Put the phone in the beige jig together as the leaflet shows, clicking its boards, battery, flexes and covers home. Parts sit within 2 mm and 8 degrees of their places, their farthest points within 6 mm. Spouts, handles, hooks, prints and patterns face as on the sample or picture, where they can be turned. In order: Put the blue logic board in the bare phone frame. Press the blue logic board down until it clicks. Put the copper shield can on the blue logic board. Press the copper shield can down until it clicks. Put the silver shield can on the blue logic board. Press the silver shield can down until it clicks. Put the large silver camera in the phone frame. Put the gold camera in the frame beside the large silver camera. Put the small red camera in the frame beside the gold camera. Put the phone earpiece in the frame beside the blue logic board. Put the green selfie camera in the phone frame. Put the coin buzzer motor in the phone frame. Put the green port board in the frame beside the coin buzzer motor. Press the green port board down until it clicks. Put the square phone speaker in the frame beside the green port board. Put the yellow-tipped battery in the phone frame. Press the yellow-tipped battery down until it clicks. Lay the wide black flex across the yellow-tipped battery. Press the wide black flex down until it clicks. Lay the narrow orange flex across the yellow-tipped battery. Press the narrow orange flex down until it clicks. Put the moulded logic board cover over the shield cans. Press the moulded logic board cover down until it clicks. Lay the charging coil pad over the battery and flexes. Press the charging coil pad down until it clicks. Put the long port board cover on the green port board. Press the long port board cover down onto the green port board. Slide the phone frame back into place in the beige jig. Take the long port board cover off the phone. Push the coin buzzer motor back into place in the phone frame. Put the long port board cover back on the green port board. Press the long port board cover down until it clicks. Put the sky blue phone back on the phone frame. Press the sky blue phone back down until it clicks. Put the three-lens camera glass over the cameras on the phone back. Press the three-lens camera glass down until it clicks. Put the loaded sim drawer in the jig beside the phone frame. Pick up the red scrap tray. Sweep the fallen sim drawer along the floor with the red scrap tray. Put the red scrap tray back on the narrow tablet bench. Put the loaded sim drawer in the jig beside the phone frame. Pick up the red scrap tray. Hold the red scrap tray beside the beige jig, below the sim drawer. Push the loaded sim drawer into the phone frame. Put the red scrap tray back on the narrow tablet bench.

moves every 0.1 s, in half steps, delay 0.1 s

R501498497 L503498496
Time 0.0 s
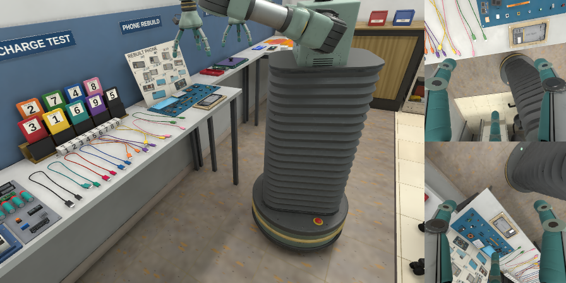C532 R528556582500600500480500402142t500418647i571541647m429541647e567518636 L476548503500600500520500598142t500582647i571459647m429459647e504500439

B502496500
B507485500
R503498501 L501498502 B513471500
B519459500
B523451500
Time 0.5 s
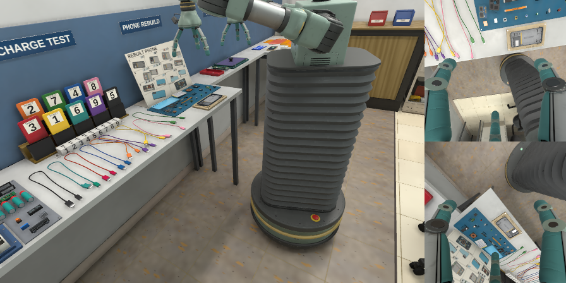C532 R526555588500600501480501402142t500418647i571541647m429541647e565518643 L474548509500600501520499598142t500582647i571459647m429459647e503500445

B525447500
B524448500
R504494491 B521454500
B516464500
B511478500
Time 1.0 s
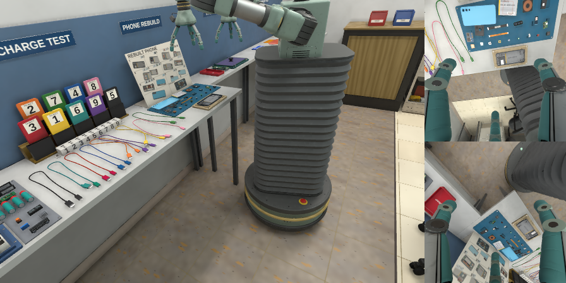C532 R519557620500600499480499402142t500418647i571541647m429541647e558518671 L467548541500600499520501598142t500582647i571459647m429459647e496500473

B504491499
B500499490
B499501474
B500501457
B500500444
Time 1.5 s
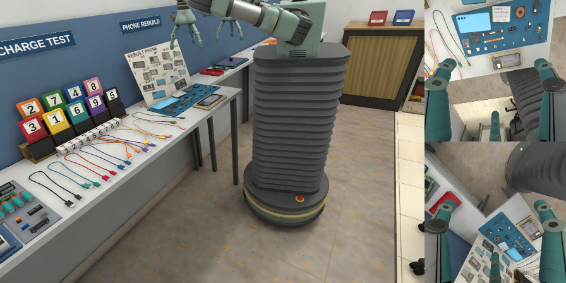C532 R523556624500600501476501403142t500418647i571541647m429541647e561517678 L467548548500600501525499597142t500582647i571459647m429459647e492500482

B501500435
B501499432
B500500433
B499500440
B500500452
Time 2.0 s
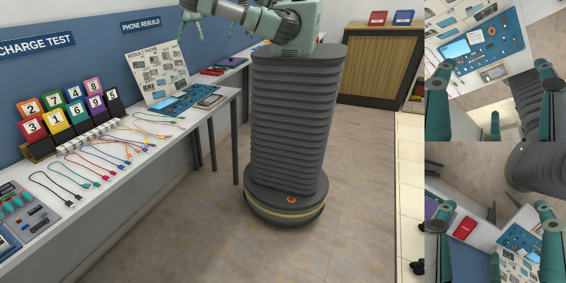C532 R544556643500600500453500412142t500418647i571541647m429541647e594518684 L472548582500600499547500588142t500582647i571459647m429459647e481500510

B500500467
B500500484
hold
hold
hold
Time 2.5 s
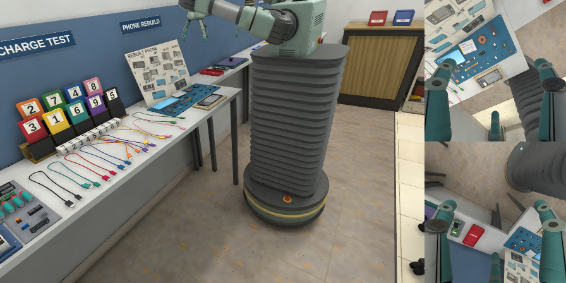C532 R553556646500600500446500416142t500418647i571541647m429541647e608518684 L476548592500600500554500584142t500582647i571459647m429459647e479500522

hold
hold
hold
hold
hold
L500508488500494500500
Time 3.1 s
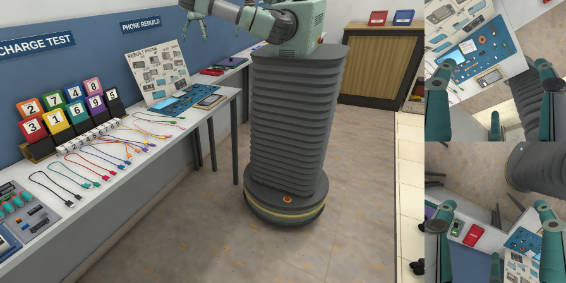C532 R553556646500600500446500416142t500418647i571541647m429541647e608518684 L476548592500600500554500584142t500582647i571459647m429459647e478500522

L499518478500488500500
L496534463500478500500
L496546455500472500500
L494556444500464500500
L494562439500460500500
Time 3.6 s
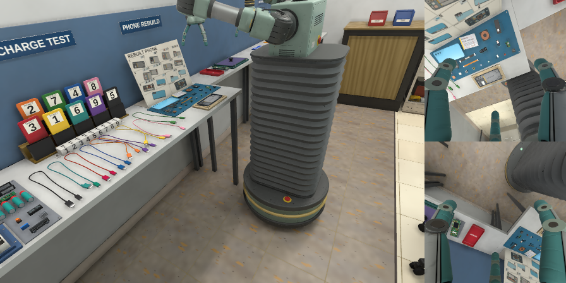C532 R553556646500600500446500416142t500418647i571541647m429541647e608518684 L475554587500600500543500590142t500582647i571459647m429459647e476504517

L492566436502458499500
L492568436500458500500
L492568436500458500500
L493568438500458500500
L495568437500458500500
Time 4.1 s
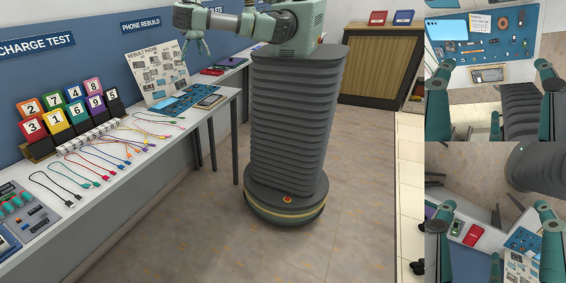C532 R553556646500600500446500416142t500418647i571541647m429541647e608518684 L473570572500600500511500599142t500582647i571459647m429459647e472516502

L492566436500458500500
L492566436500458500500
L492566436500458500500
L493566438500458500500
L494566439500460500500
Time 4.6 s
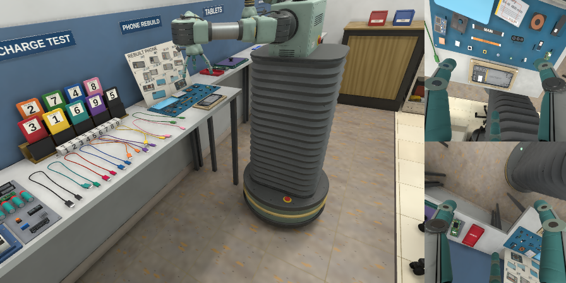C532 R553556646500600500446500416142t500418647i571541647m429541647e608518684 L471586558500600500477500597142t500582647i571459647m429459647e472528487

L494560444500464500500
L495552450500468500500
L497538461500474500500
L498528471500482500500
L500514484498490501500
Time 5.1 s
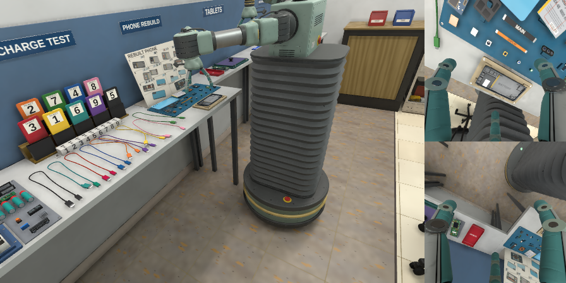C532 R552556646500600500446500416142t500418647i571541647m429541647e608518684 L469600545500600500450500587142t500582647i571459647m429459647e475537475

hold
hold
hold
hold
hold
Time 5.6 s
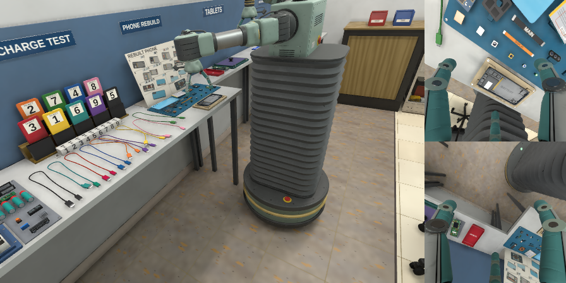C532 R552556646500600500446500416142t500418647i571541647m429541647e608518684 L469602544500600500447500585142t500582647i571459647m429459647e475538474

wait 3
L503496501
hold
hold
L504496498
hold
hold
L490502494502496499500t500496500i496502500m504502500
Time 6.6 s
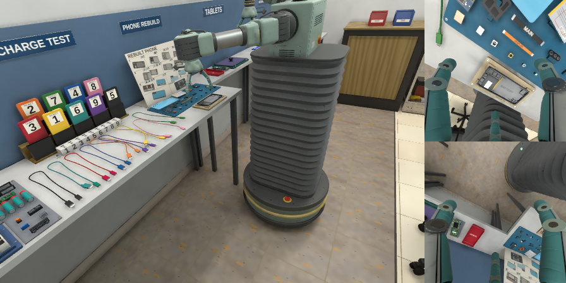C532 R552556646500600500446500416142t500418647i571541647m429541647e608518684 L469602544500600500447500585142t500582647i571459647m429459647e475538474

L478506489500494500500t500488500i489506500m511506500
L469510485500492500500t500488500i490506500m510506500
L466510484501492502500t500490500i491506500m509506500
L466510484501490502500t500494500i491506500m509506500
L468508483500490500500t500495500i490505500m510506500
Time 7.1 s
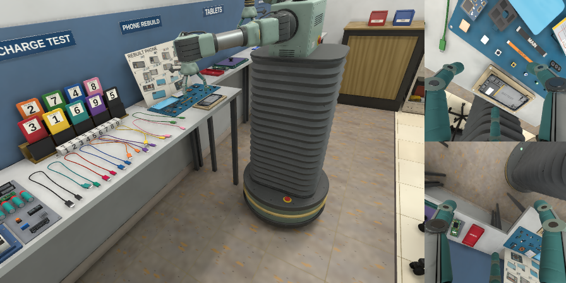C532 R552556646500600500446500416142t500418647i571541647m429541647e608518684 L464604542500600500443500582122t500569647i560466647m440466647e476539472

L468508483500490500500t500495500i490505500m510505500
L466510484500492500500t500494500i490505500m510505500
L467510486501492502500t500493500i490506500m510505500
L469510485500492500500t500492500i490506500m510506500
L469508485500490500500t500491500i490506500m510506500
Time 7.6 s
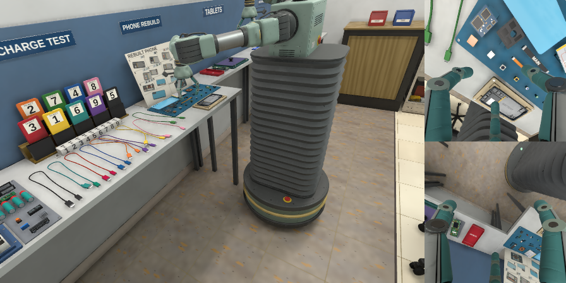C532 R552556646500600500446500416142t500418647i571541647m429541647e608518684 L456606538500600500437500578094t500560647i545474647m455474647e476540471

L467508486500490500500t500491500i490506500m510506500
L467508486501490502500t500491500i489506500m511506500
L467510486501492502500t500490500i489506500m511506500
L468510483500492500500t500488500i495503500m505503500
L468510483498492501500t500488500i496503500m504503500
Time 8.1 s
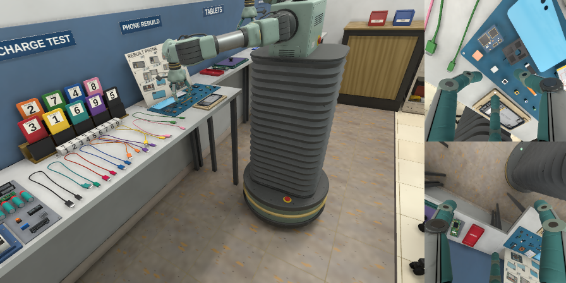C532 R552556646500600500446500416142t500418647i571541647m429541647e608518684 L447609534500600501431500572057t500544647i528483647m472483647e476541470

L469508485498490501500t500488500
L467508486501490502500t500488496i483510493m517510493
L467508486501490502500t500497500i499500500m501500500
L467508486500492500500t500499501
L469508485500492500500t500501502
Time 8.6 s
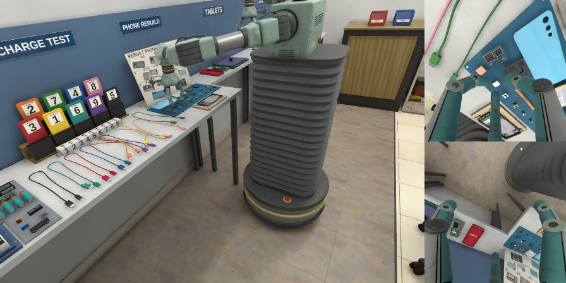C532 R552556646500600500446500416142t500418647i571541647m429541647e608518684 L439612531500600500425500567035t500529646i520488645m480488645e476542471

L469510485500492500500
L469510485501490502500
L472508486501492502500
L484504491
L494498497498498501500
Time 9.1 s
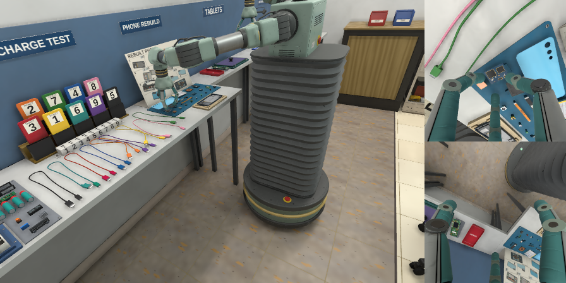C532 R552556646500600500446500416142t500418647i571541647m429541647e608518684 L431615528500600501421500561043t500530647i525485647m475485647e476544473

hold
L503496501
L504498498500500500500
hold
hold
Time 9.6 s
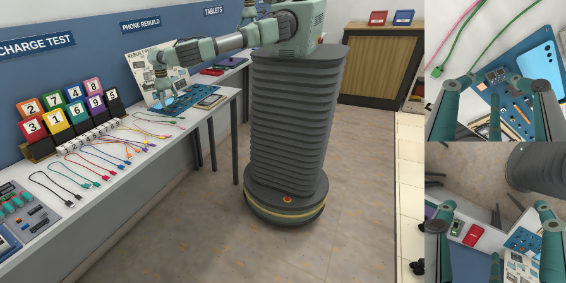C532 R552556646500600500446500416142t500418647i571541647m429541647e608518684 L431615527500600500421500561043t500529647i525485647m475485647e476544474

L503496501
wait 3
L502510499500504500500
L500522500500508500500
L500526500500510500500
L500520500
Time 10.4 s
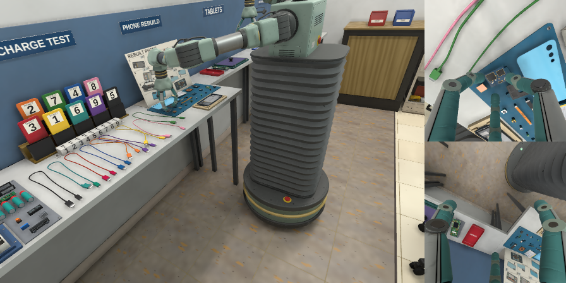C532 R552556646500600500446500416142t500418647i571541647m429541647e608518684 L431616527500600500422500562043t500529647i525485647m475485647e476545474

L502512499500504500500
hold
hold
Lt500501500
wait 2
Lt500491500i492505500m508505500
Lt500497500i496502499m504502499
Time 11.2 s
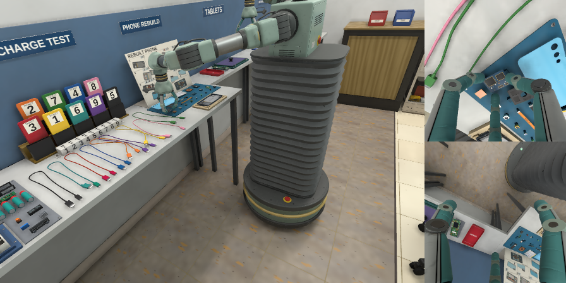C532 R552556646500600500446500416142t500418647i571541647m429541647e608518684 L431620528500600500424500565043t500529647i525485647m475485647e476546475

Lt500495498i493504497m507504497
Lt500495498i493504497m507504497
hold
hold
hold
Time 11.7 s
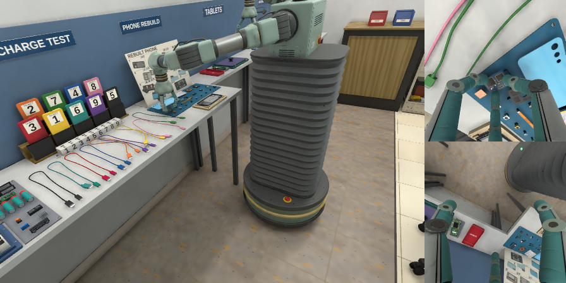C532 R552556646500600500446500416142t500418647i571541647m429541647e608518684 L431620528500600500424500565030t500523646i520489646m480489646e476546475

hold
L502494499
L502490499
L502484499
L503480501
L504476500
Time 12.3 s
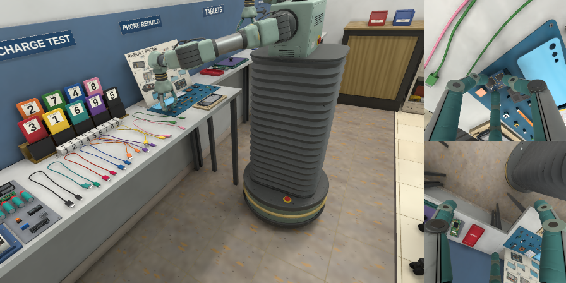C532 R552556646500600500446500416142t500418647i571541647m429541647e608518684 L431619528500600500424500565030t500523646i520489646m480489646e476546475

L504476498
L502482499
hold
hold
hold
L517496502
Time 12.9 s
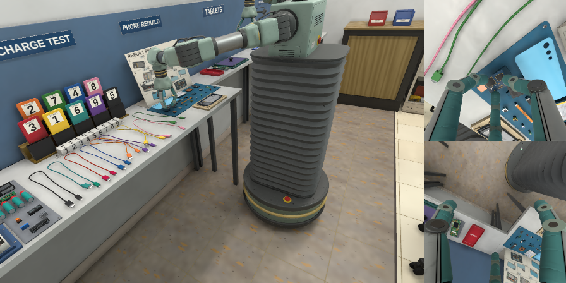C532 R552556646500600500446500416142t500418647i571541647m429541647e608518684 L431615528500600500424500565030t500523646i520489646m480489646e475544474

L535494506500498500500
L556492510500496500500
L572490515500494500500
L588490518500492500500
L601490522500492500500
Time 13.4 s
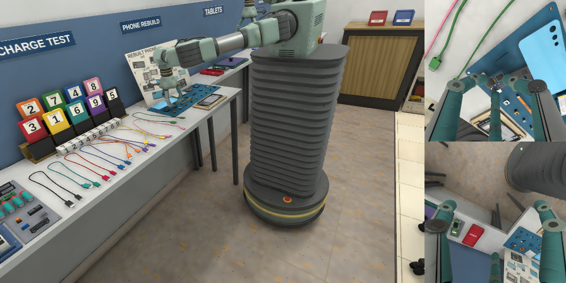C532 R552556646500600500446500416142t500418647i571541647m429541647e608518684 L439615529500600500423500564030t500523646i520489646m480489646e477544470

L608494523500492500500
L611498524502492499500
L608504523502492499500
L606508522500492500500
L596508521499492498500
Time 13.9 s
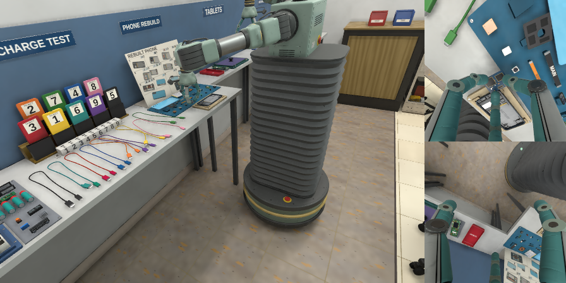C532 R552556646500600500446500416142t500418647i571541647m429541647e608518684 L461614534500600500419500559030t500523646i520489646m480489646e479545466

L582508517499494498500
L562506514
L546504509500496500500
L525500504
hold
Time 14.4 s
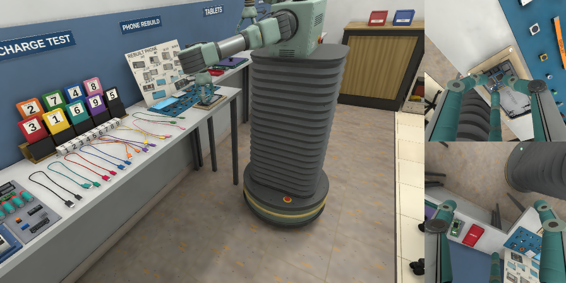C532 R552556646500600500446500416142t500418647i571541647m429541647e608518684 L480616539500600500417500555030t500523646i520489646m480489646e478549469

hold
hold
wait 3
L502504499
L503512501
L503514501
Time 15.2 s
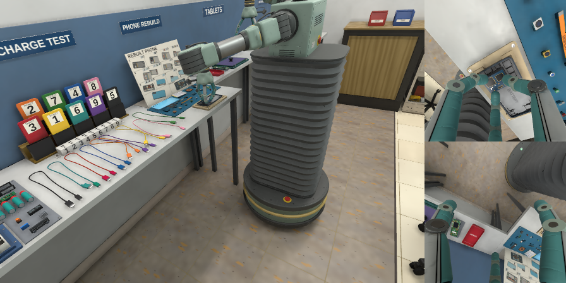C532 R552556646500600500446500416142t500418647i571541647m429541647e608518684 L482617539500600500416500554030t500523646i520489646m480489646e478549469

L501510502
hold
L502500499
hold
hold
hold
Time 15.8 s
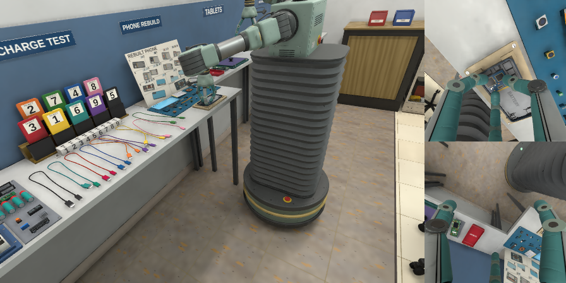C532 R552556646500600500446500416142t500418647i571541647m429541647e608518684 L482619539500600500416500554030t500523646i520489646m480489646e478551470

hold
Lt500499499i497501499m503501499
Lt500503500i502498500m498498500
Lt500506501i505496501m495497501
Lt500506501i506496501m494496501
Lm495497501
Lm496497500
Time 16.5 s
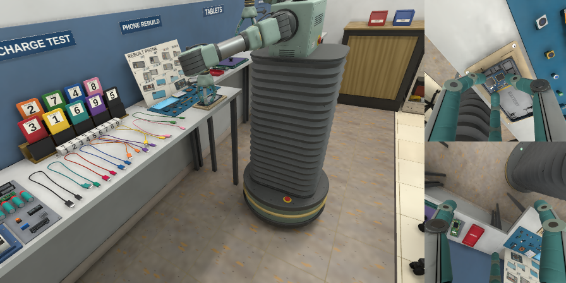C532 R552556646500600500446500416142t500418647i571541647m429541647e608518684 L482619539500600500416500554038t500528647i523486646m477487646e478551470

Lm499499500
Li502499500
L502494499
L502488499i503499500
L502484499
L502482499i500500501
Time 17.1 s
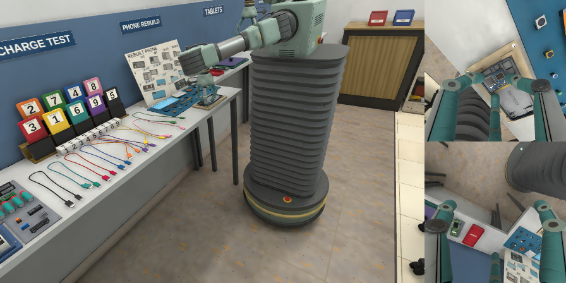C532 R552556646500600500446500416142t500418647i571541647m429541647e608518684 L482618539500600500416500554044t500530647i526485646m474485647e478550470

Li499500500
L502492499
hold
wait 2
L512498493495500491500
L524500485491500484500
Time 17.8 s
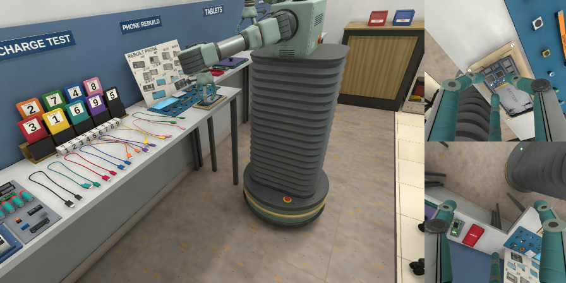C532 R552556646500600500446500416142t500418647i571541647m429541647e608518684 L482616539500600500416500554044t500530647i526485647m474485647e478549470

L529502482489500481500
L525504484490500485500
L518508490492500490500
L509514495
L505520497
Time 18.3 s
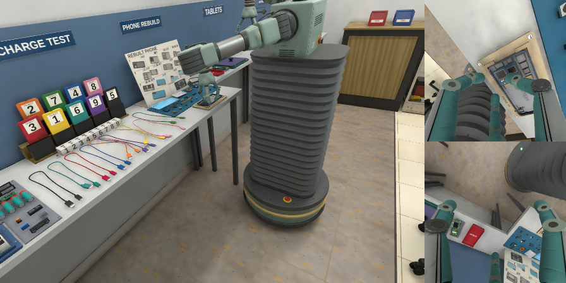C532 R552556646500600500446500416142t500418647i571541647m429541647e608518684 L487617536511599493417513554044t500530647i526485647m474485647e478550471

L505524497
L507530496
L508534493498502496500t500504502
L511532492t500506503
L513526491t500508505
